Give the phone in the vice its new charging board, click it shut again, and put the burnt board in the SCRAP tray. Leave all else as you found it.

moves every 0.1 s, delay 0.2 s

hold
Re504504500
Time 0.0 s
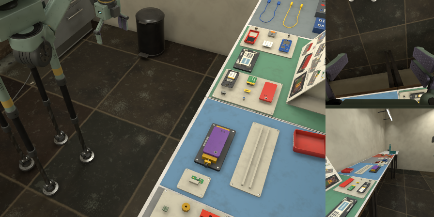C546 R450673515500600500562500579120e402648582

Re511512501
hold
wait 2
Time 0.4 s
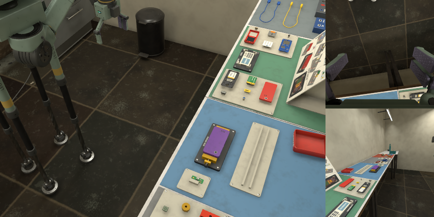C546 R451673515500600500562500579120e404651582

hold
B504500500
B511500500
B521500500
B530500500
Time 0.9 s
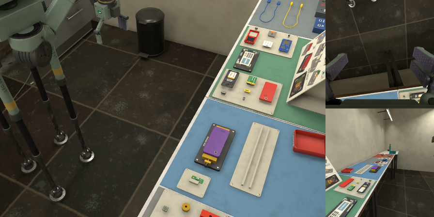C546 R451673515500600500562500579120e405651582

B539500500
B546500500
B553500500
B559500500
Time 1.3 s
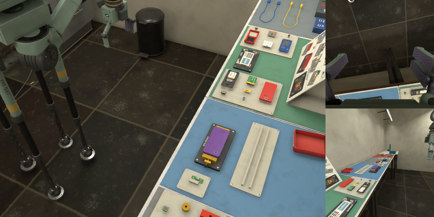C546 R460673508500600500562500579120e414651575

B563500500
B568500500
B571500500
B572500500
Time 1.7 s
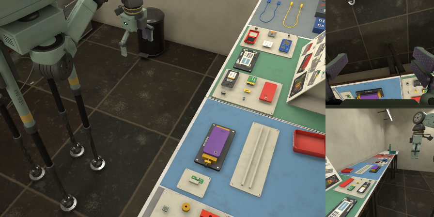C546 R478673493500600500562500579120e433651560

B573500500
B570500500
B570500500
B566500500
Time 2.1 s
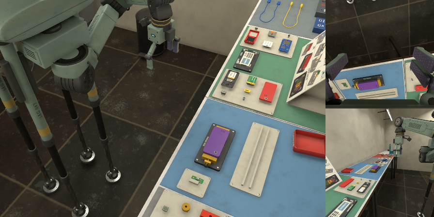C546 R503674474500600500562500579120e456651541

B564500500
B556500500
B550500500
B544500500
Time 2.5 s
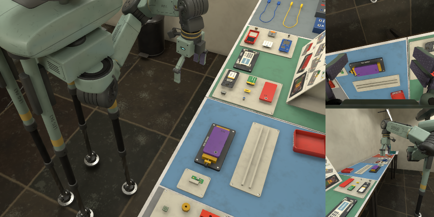C546 R525674456500600500562500579120e479651524

B536500500
B528500500
B520500500
B510500500
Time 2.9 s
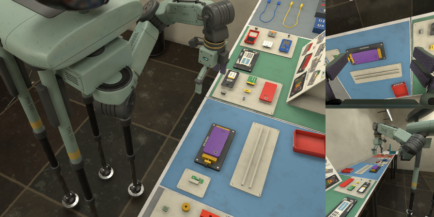C546 R540674445500600500562500579120e494651512

hold
hold
hold
hold
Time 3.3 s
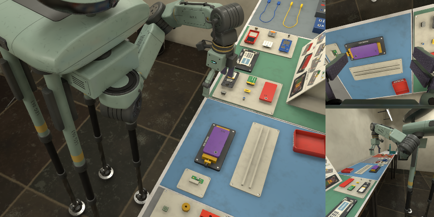C546 R545673441500600500562500579120e498651508

hold
hold
R500500496500504500460e501497498
R501501491500508500460e502493496
R502503487500513500460e503491495
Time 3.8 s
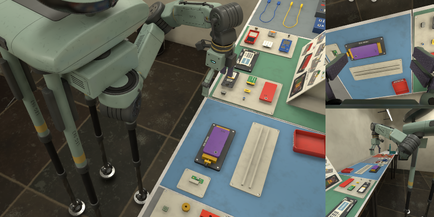C546 R544673441500600500562500579120e498651509

R502504485500516500460e508494494
R502506483500518500461e509494493
R502509480500519500500e508493493
R502512479500519500500e512497493
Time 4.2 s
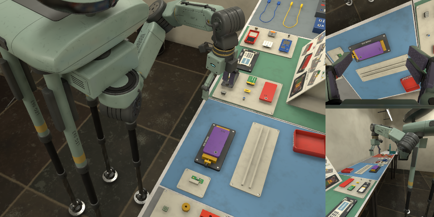C546 R545674437500600500574500567102e500648507

R502514480500518500500e518505493
R502518482499518500500e520512495
R502520482499519500500
R502521485500518500500
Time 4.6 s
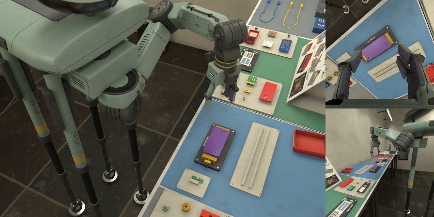C546 R546679428500600501590500545072e506647503

R501523487500518500500e515515496
R501524489500518499500e508509498
R501524491499518499500e503503498
R501524493499519500500e504507500
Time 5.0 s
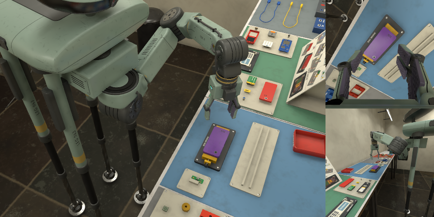C546 R547688422499600500598500519072e514654501

R501525495500519500500e508516501
R500524496500518500500e508518501
R500523497500518500500e503510501
R500519498500518500500e498500502
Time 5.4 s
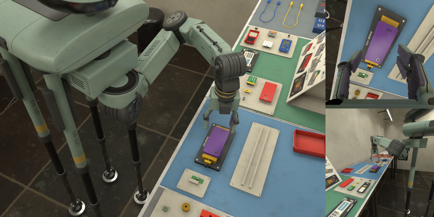C546 R547699418500600500600500491072e516657501

R500517499500518500500e499503502
R500513500500514500500e501507502
R500512499500510500500
R500512500500506499500
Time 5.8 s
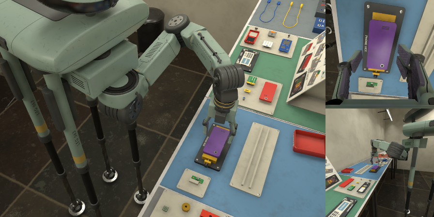C546 R547707418500600500594500465072e517660501

R500513500
R500511500
R500508500
R500504500
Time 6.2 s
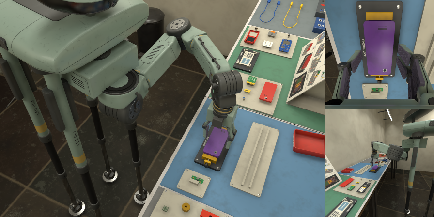C546 R547713417501600500590500456072e518664502

hold
hold
R500500500500500500477
hold
hold
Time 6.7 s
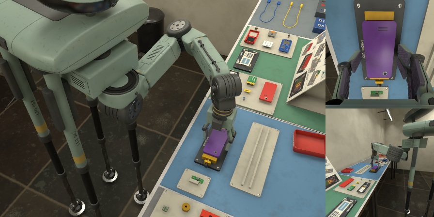C546 R547715417501600500590500456072e518665502

hold
hold
hold
hold
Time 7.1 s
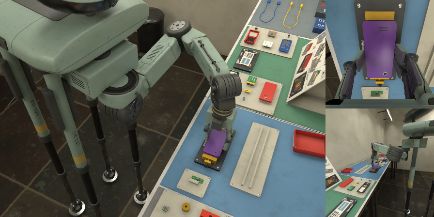C546 R547715418500600500590500456057e518665502

hold
hold
hold
R501498500
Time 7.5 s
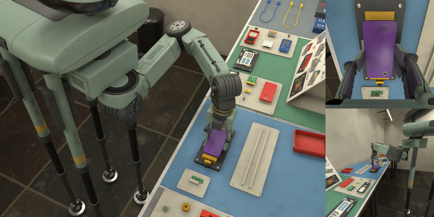C546 R547715418500600500590500456057e518665502

R501496500
R501492500
R501489500
R500488500
R499490500500500501500
R503490496e503492496
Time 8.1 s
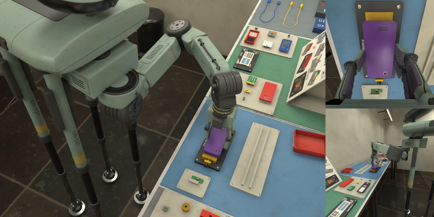C546 R547712418501600500590499456057e518664502

R510491490
R518494481
R526497473
R530500468e529493469
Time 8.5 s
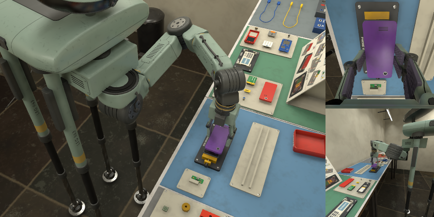C546 R549708416500600500590500456057e520661500

R532503466e528494467
R533505466e527498467
R532509467e526503467
R526514473e520505473
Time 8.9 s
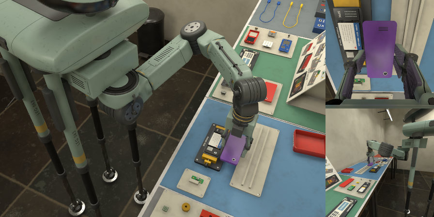C546 R561708403499600501590501456057e532659487

R518517481
R510516490
R504514496
R501511499
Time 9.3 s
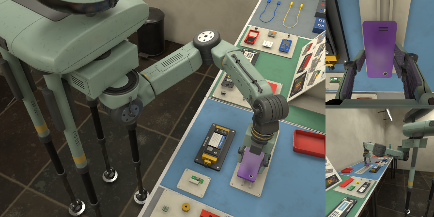C546 R572713392499600501590501456057e541661476

R499508500
R500505501
hold
hold
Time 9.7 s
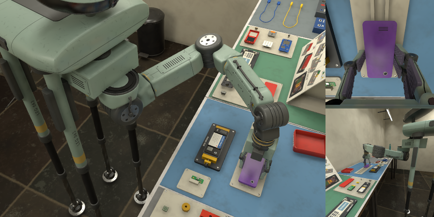C546 R573718391500600500590500456057e542664475

R500501500500500500510
R500501500500500500509
hold
hold
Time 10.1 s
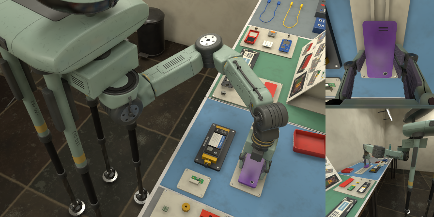C546 R573718391500600500590500456058e542664475

R500495500
R500488500
R498483503
R494482507499500501500e493490507
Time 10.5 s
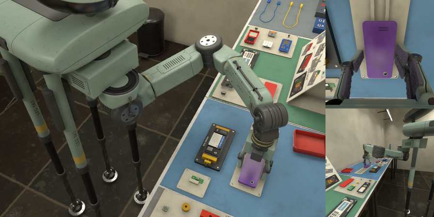C546 R573718391500600500590500456066e542664475

R486482515498500502500e487493518
R478485525497500502500e480498529
R471489532496500502500e473503537
R467493536496500502500e468507541
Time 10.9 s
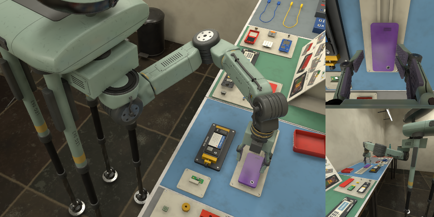C546 R570710394499600499590500456066e539660479

R467498537496500502500e465511540
R468502536496500503500e464515538
R472506530497500503500e468516531
R479509523498500502500e475516523
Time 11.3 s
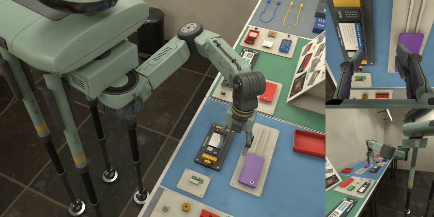C546 R557707408497600493590499456066e526663495

R487511513499500502500e485513514
R494512506e492508508
R499511501
R501508500500500500500
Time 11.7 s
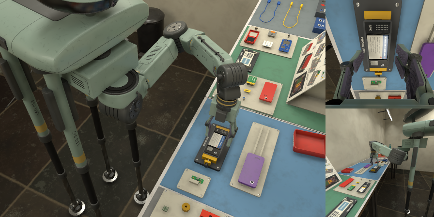C546 R548710418495599489590500456066e515669505

R500505500
hold
hold
hold
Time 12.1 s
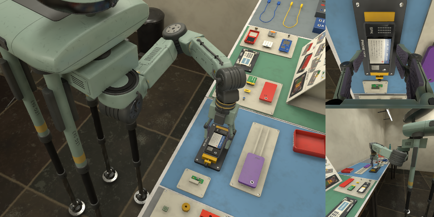C546 R547714418494599489590500456066e514671506

R500500500500500500473
hold
hold
hold
hold
